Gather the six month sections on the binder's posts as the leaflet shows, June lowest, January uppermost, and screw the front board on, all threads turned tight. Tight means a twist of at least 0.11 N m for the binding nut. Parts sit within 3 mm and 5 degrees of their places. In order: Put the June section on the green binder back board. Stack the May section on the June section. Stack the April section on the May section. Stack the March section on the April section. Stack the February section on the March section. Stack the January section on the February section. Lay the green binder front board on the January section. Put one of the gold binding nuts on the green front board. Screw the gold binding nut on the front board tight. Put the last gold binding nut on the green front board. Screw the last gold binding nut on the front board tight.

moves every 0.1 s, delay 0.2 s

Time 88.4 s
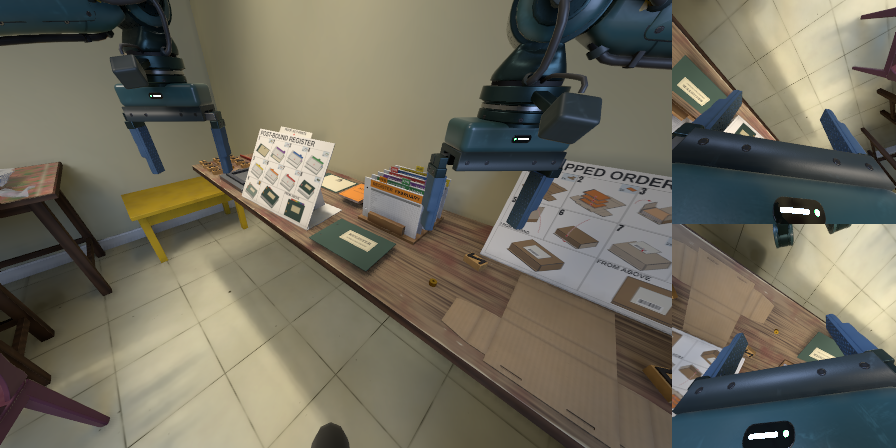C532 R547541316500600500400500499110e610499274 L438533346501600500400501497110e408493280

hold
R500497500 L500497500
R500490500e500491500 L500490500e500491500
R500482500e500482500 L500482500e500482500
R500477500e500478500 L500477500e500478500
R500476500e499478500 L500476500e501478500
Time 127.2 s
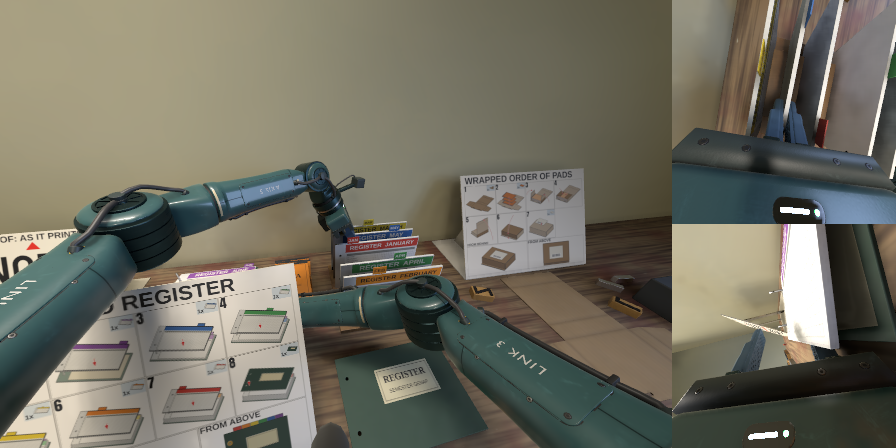C532 R420612344410519538519598496056e536571304 L514590370549587508516500401005e438540310

R504500497 L500495500
R508500494 L500488500
R513500491 L500479500e499486498
R516500489 L500472500
R518500487 L499469500
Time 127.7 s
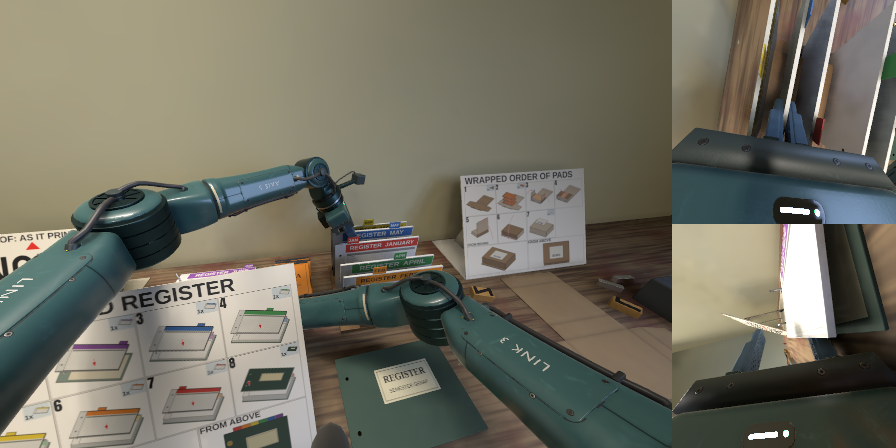C532 R422612342410519538519598496056e538570305 L514587370549587508517500401005e438539310

R518500486 L499471501501500499500
R512500491 L499482500
L500493500
hold
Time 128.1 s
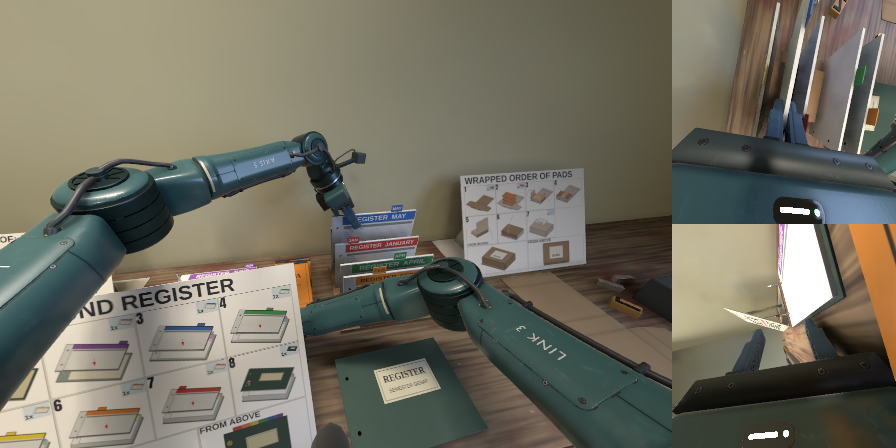C532 R430612337410519538519598497056e545566308 L514574371549586509516501401005e438532309

hold
R510487497e514492504 L499489500
R521474495499499501478e525479509 L497479500
R530467496501498502500e534474509 L497474499
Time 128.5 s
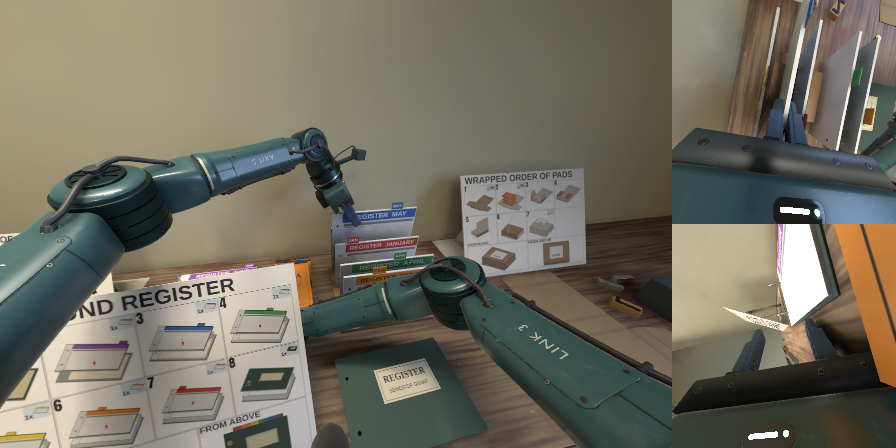C532 R432610336409519538519598496056e549564309 L514572370550586509516500401005e438530309

R533468497503498502500e537476506 L496476499501500499500
R532466498504498501500e534473504 L495476499
R528465497505499499500e530469502 L494476498
R522462499507499498500e522464501 L493476498500500498500
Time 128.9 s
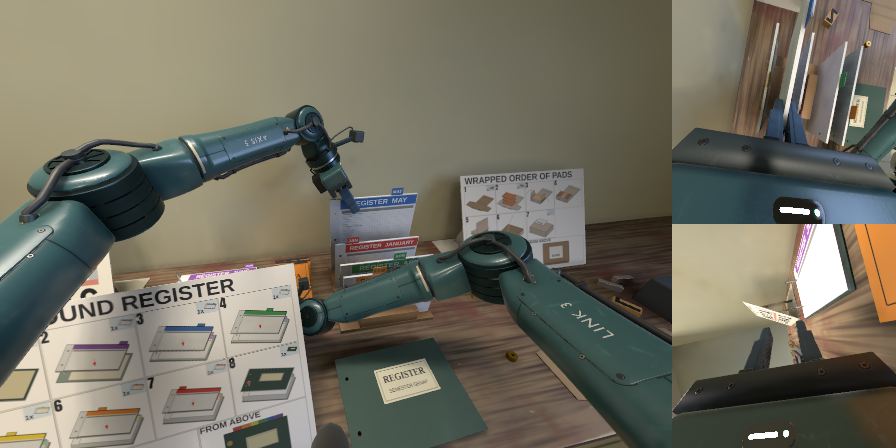C532 R445596335408516536517598500034e563553312 L512562370550586509516501401005e437525308

R518461503507498498500 L492476498501500498500
R517462508507497498500 L491477498501501499500
R519463511508497499500 L491476496500501499500
R524466509510497500500 L491478494499502498500
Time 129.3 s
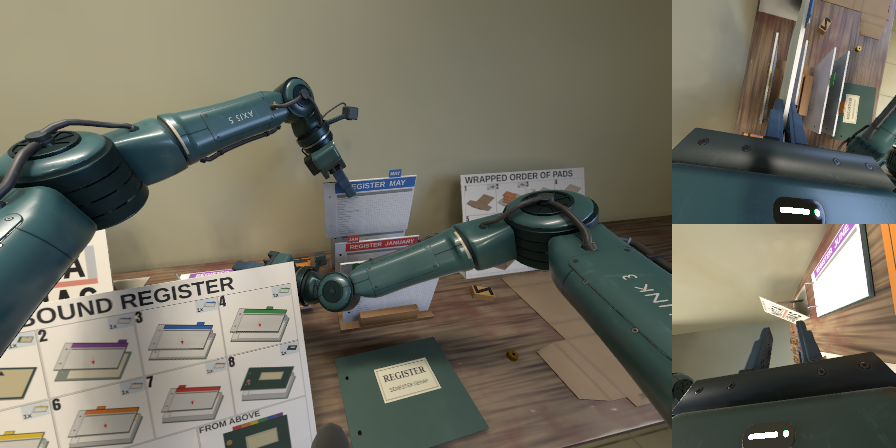C532 R454579336408515536520597511034e573537311 L509550369552585510516502401005e435521306

R528469504511497501500 L490479492499502498500
R531474497512498502500 L491481489498502498500
R534478491513499503500e541507485 L491484485497503499500
R536483486514499504500e540513483 L491487483495503499500
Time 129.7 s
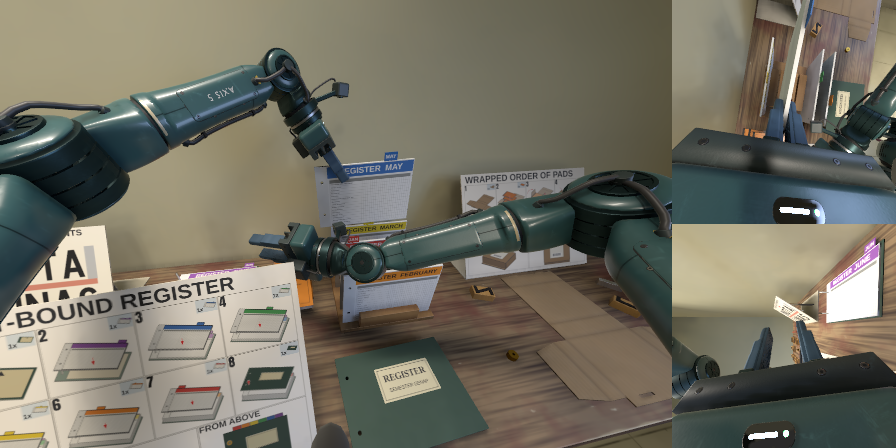C532 R466566338407509534519594527034e587532307 L504542365554584507513500401005e431517305

R537489483515499504500e539513480 L492489481494503499500
R537494480515500504500e538516477 L492492479493504499500
R537498479516501505500 L492494478493504499500
R536502480517501505500 L493496478492504499500
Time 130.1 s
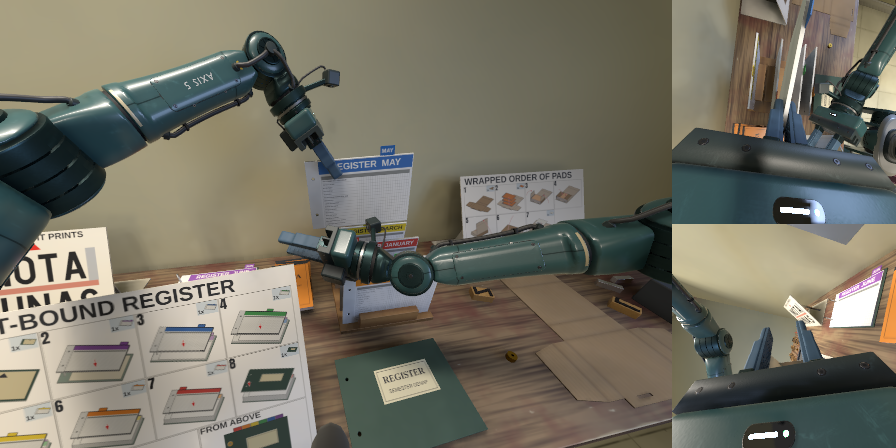C532 R480561333406499534515588545034e600536300 L501538358555583499509493401005e428516304

R536507480517501505500 L494498478491505499500
R536511481517502505500 L495500478491505499500
R535513482517502505500e521512475 L496501477491504499500
R534515484517502504500e517507478 L496503476490504500500
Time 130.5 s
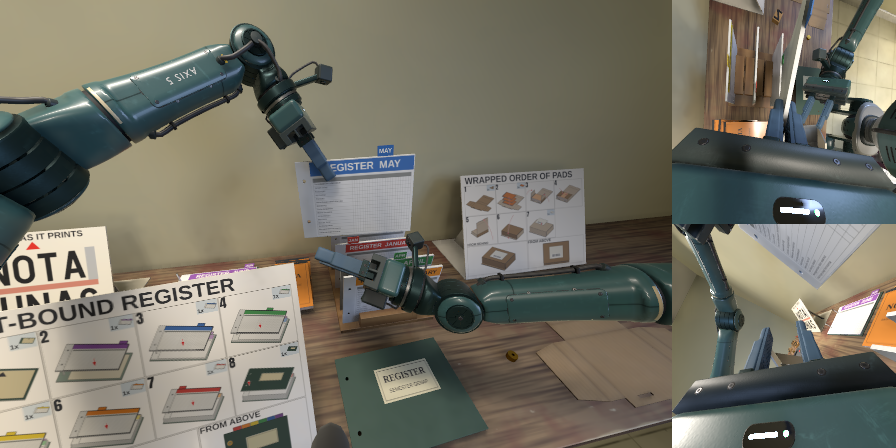C532 R497563324408484534511575565034e615545289 L498536349556582485502481402005e424517303

R533516487517502504500 L496504477490505500500
R532516490516502504500e512512480 L498507479491505500500
R529514492514502504500e510514481 L498508479491504500500
R524512494512501503500e507508487 L498508482492503500500
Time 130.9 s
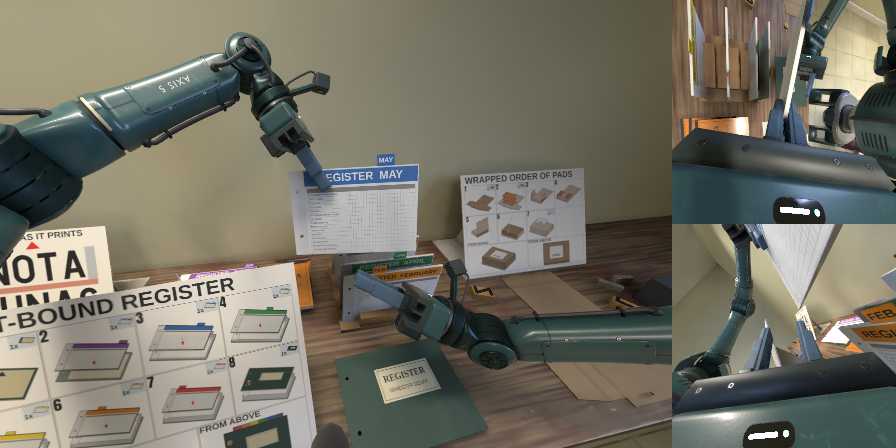C532 R513570317410469531510554583034e625550276 L497538338554578468494466406005e420520303

R519509495509501502500 L499507486494503501500
R511505498505501502500 L500504492
R503502499502500501500 L500502497
hold
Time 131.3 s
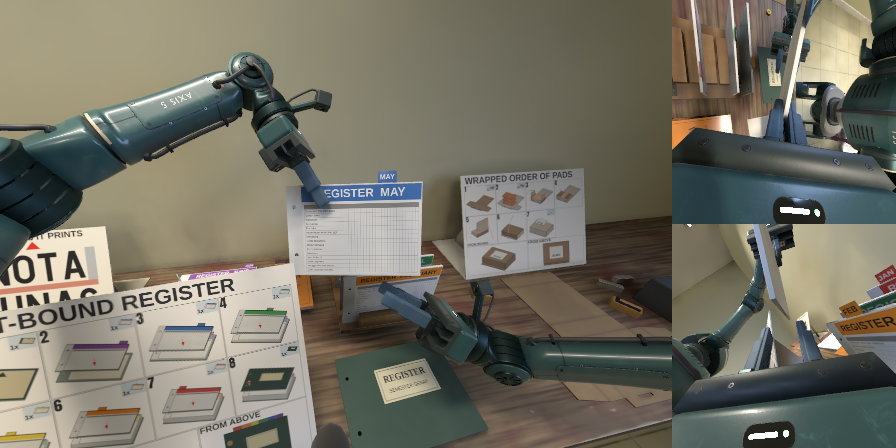C532 R522574315412461528510543590034e627553271 L496541331552575460491458410005e418523303

hold
L500499500
hold
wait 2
R495494504500501502494
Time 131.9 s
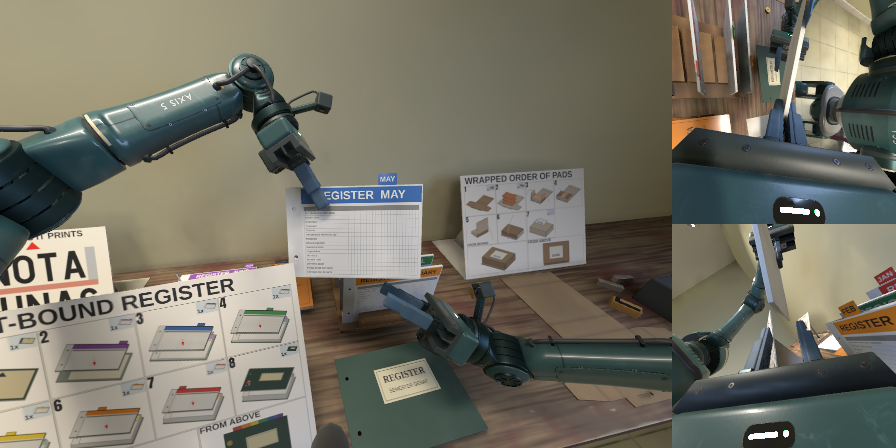C532 R522574314412461527509543590034e627553272 L496541331552575460491458410005e418523303

R489488507501502503488
R484485509500502502500
R482484509500501501500
R484485508
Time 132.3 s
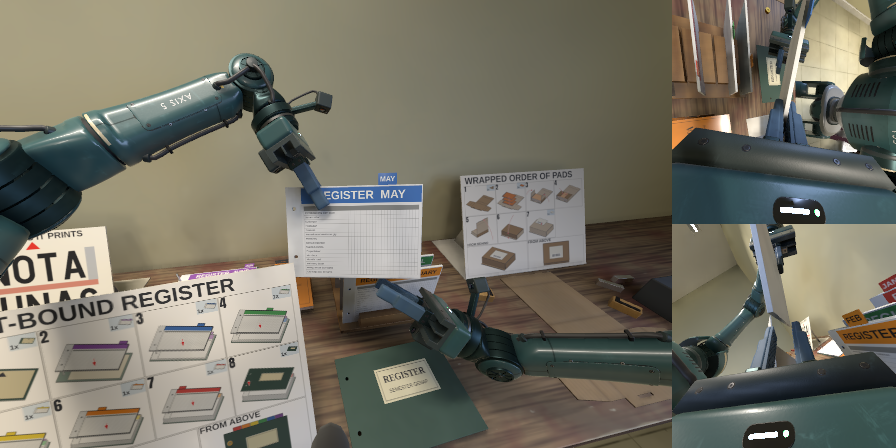C532 R517570317414459529510542590022e625554275 L496541331552575460491458410005e418523303

R487488507
R493494504
hold
R500500500
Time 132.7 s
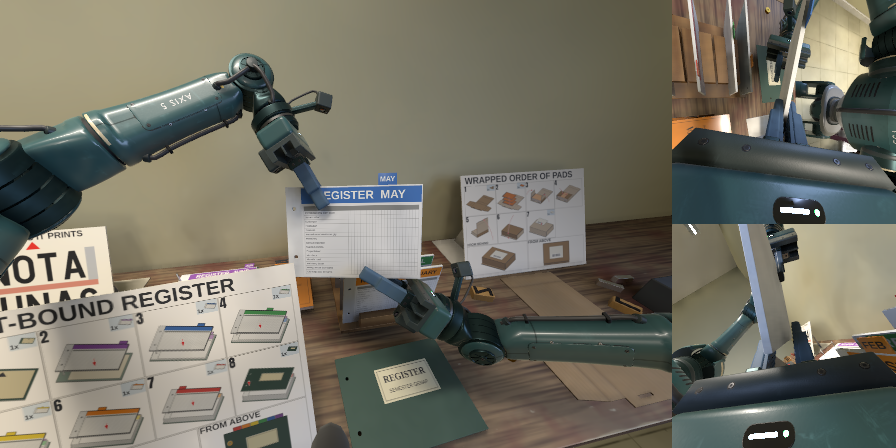C532 R512565320414458529510542590022e622554278 L496541331552575460491458410005e418523303

R500500500500500500478
hold
hold
hold
hold
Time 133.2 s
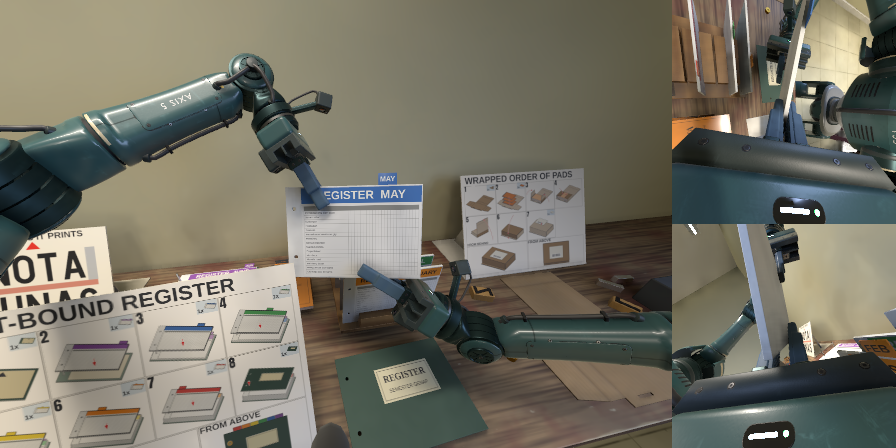C532 R512565320414458529510542590005e622554279 L496541331552575460491458410005e418523303

hold
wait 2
L500500500500500500519
hold
hold
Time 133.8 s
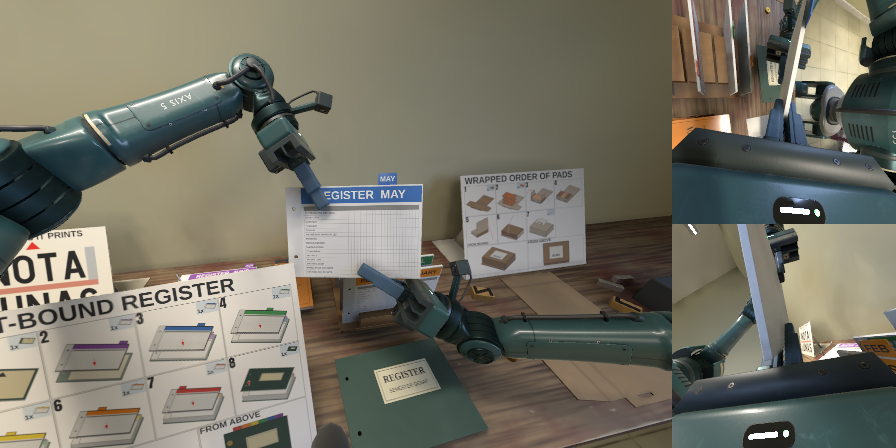C532 R512565320414458529510542590005e622554279 L496541331552575460491458410010e418523303

hold
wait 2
L500497501
L500492504
R500500504497501500500 L500486507
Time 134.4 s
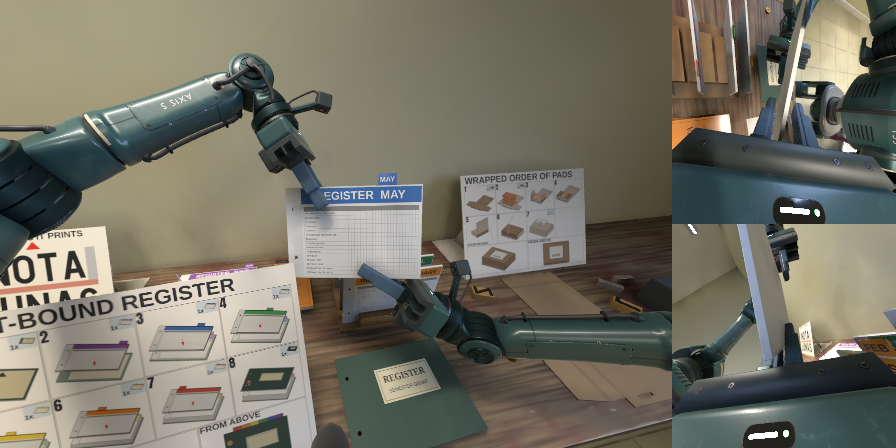C532 R512565320414458529510542590005e622554279 L496541331552575460491458410024e418523303

R499501511492501498500e499495502 L500481509
R496499515488501497500e499492503 L501481510
R492497515485501496500e501490502 L504483509502499499500
R489495513481501495500 L508487508503498499500
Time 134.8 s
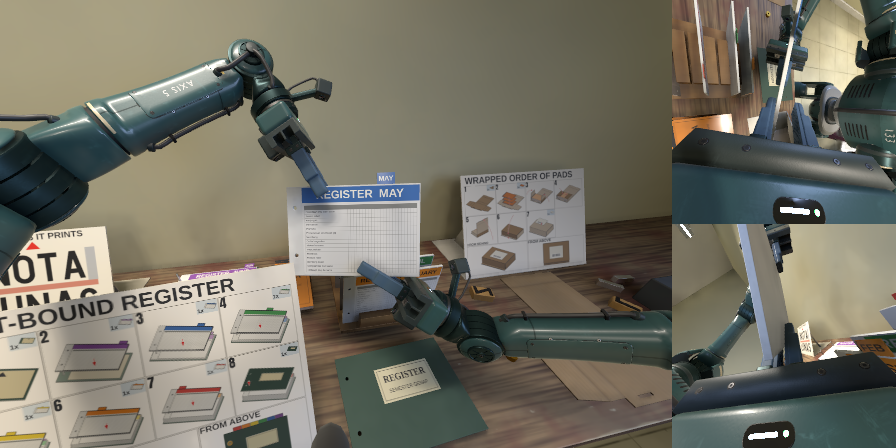C532 R511564323414460532510547587005e622552280 L496535335552575460492458410024e423519303

R485493512480500494500 L511492507503498500500
R481493512480498495500 L513497506504497500500
R477493513479497495500 L515501505505497499500
R474494514479497495500 L514504505505497500500
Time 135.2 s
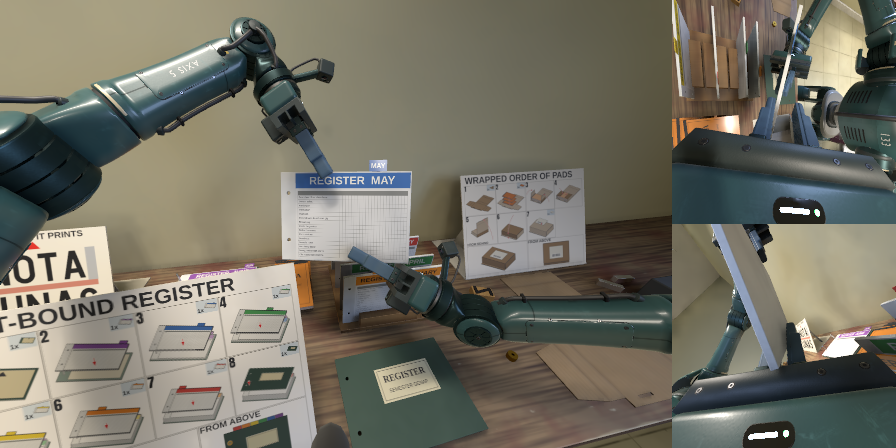C532 R507561327413469538511562577009e621550281 L498531339553577464494461408025e427517304

R471495514479497496500 L515507504505497500500e503496500
R466496517480497496500 L519511501504498500500
R463500518480498496500 L517513501505498500500
R460503517482498497500 L517515501505497501500
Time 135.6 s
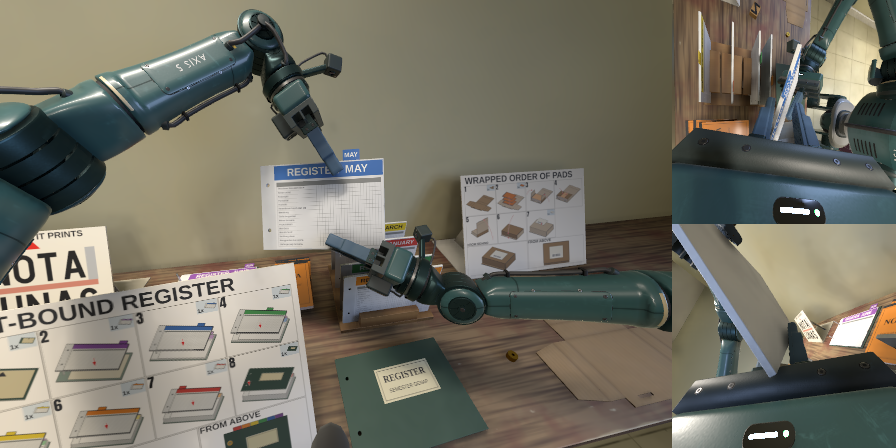C532 R494558332409483539510581558014e613546291 L504533343555580474500469405025e429515304

R457504517484498497500 L517518500505497501500
R457509516484499497500 L515519501505498501500
R457507515487500498500 L515524499504498501500
R461519509488500497500e455483520 L511519501504497500500
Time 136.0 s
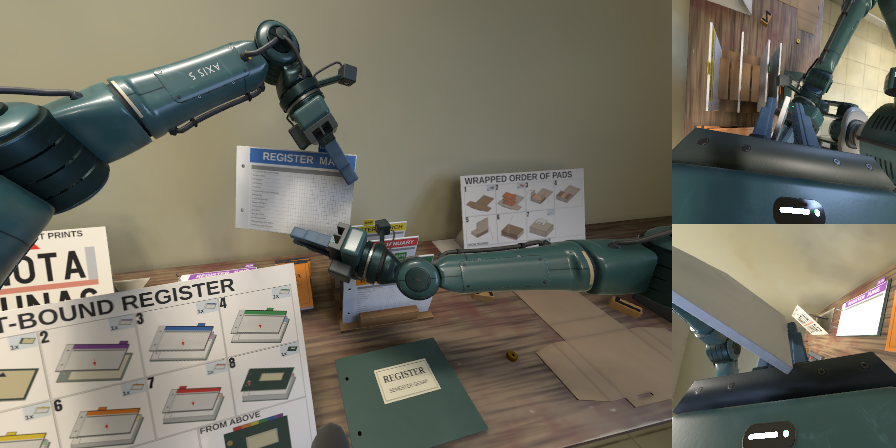C532 R478560338409494540510593537000e597542302 L509537345554582483504477403024e430516304

R477513504 L505510501503498499500
R493505500498501499500 L501503500
hold
hold
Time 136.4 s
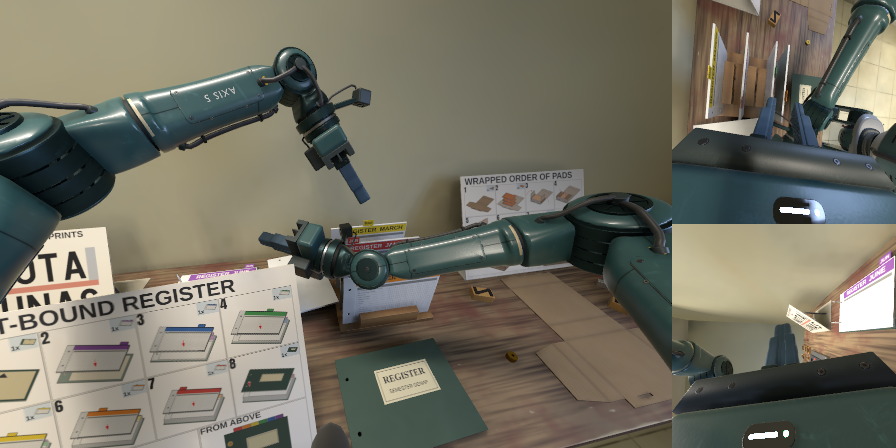C532 R465565341409500541511596525000e585539308 L513544345554583489507482402024e429518304

R500500500
R500499502500501501540
R502497506500504502540 L499498499499500500500
R504495510501507503540 L497497498499501500500
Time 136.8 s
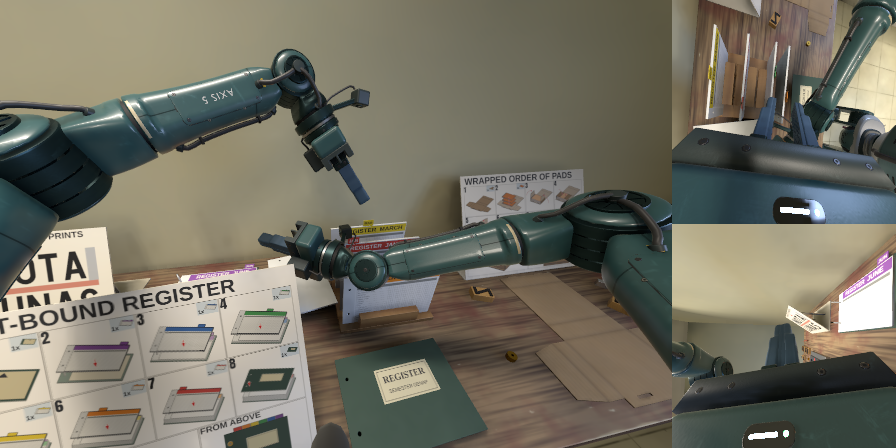C532 R465565341409500541511596524000e585538308 L513544345555583489507482402024e428518304

R506493512501510504540 L496495498498502500500
R508493512501513506540 L495494497497502500500
R510492512501515506540 L495494497497502500500
R512493511501516506540 L493494497497502500500
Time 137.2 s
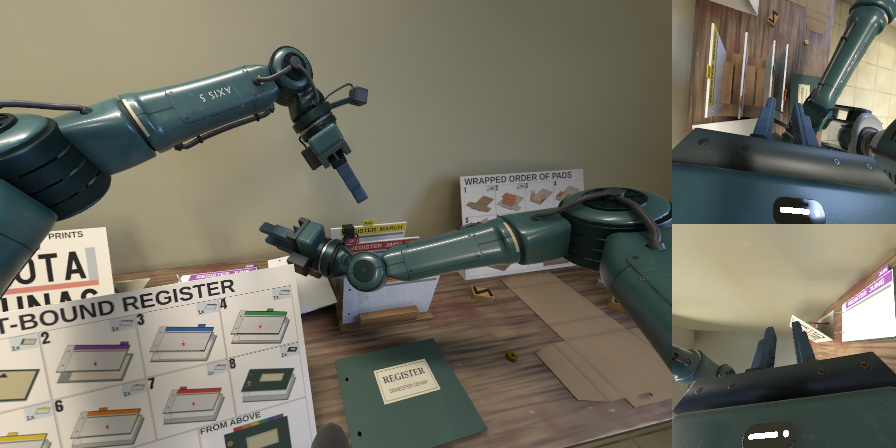C532 R466563345413496550510597524028e584537308 L512543344554583486506480402024e428518304

R514495509500517506540 L493493496497502499500
R516498506499517507532 L493492496497502499500
R517501502499517506500 L492492496496502500500
R520507497499517505500 L492492496496502500500
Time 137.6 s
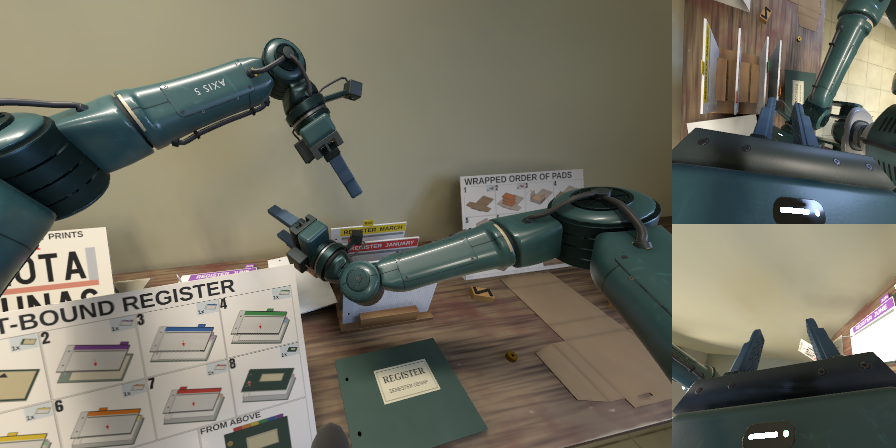C532 R472560350428488569506597523064e581538309 L509540343555582481503476403024e428518304

R522515493497516505500 L492492496496502500500
R521522490496514505500 L492491496496502499500
R519529488495511505500 L492491496496503499500
R518536487494509504500 L492492496496503500500
